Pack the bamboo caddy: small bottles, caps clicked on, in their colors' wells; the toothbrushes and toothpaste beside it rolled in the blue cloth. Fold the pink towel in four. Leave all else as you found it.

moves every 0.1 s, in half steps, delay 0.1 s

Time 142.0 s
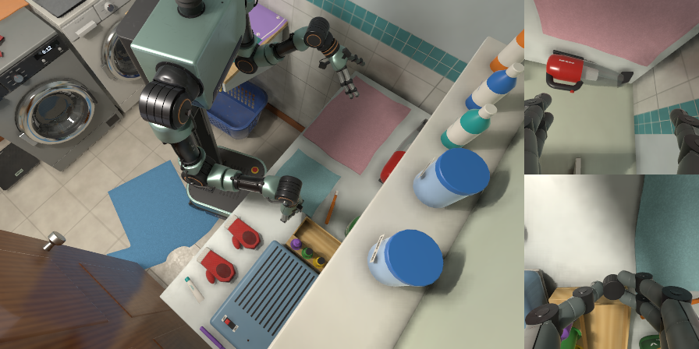C568 R528771319512599496559496581013t500484645i512515646m488515646e448734347 L588721432572564475533500594126t500575645i512426647m488426647e488734468

R505464437501504504500
R509484423504504505500
R513492417505504507500
R511496424504504505500
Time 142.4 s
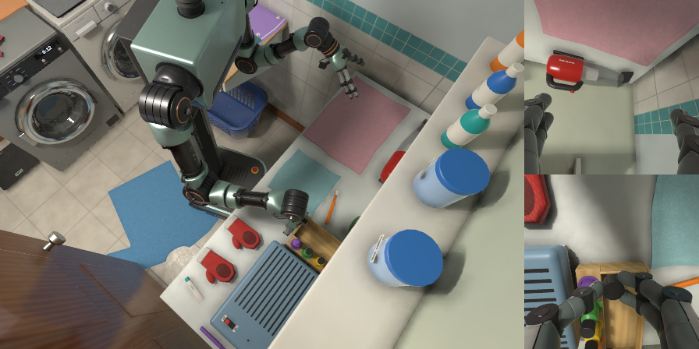C568 R530764305509600498562496579013t500484645i512515646m488515646e451730331 L588721432572564475533500594126t500575645i512426647m488426647e488734468

R506500440503504503500
R503508461501502502500
R501514478
R499510492
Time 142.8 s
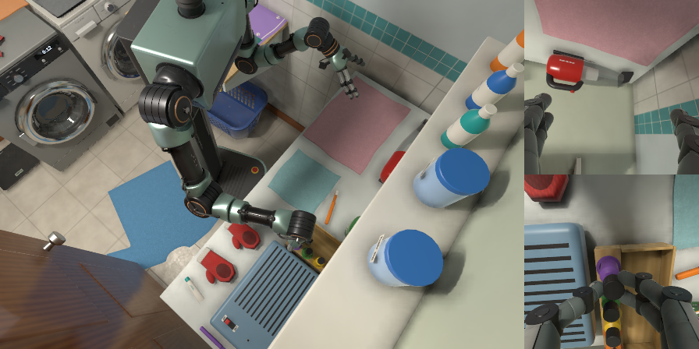C568 R532765293506600500563496577013t500484645i512515646m488515646e455724320 L588721431572564475533500594126t500575645i512426647m488426647e488734468

hold
hold
hold
R499502503
hold
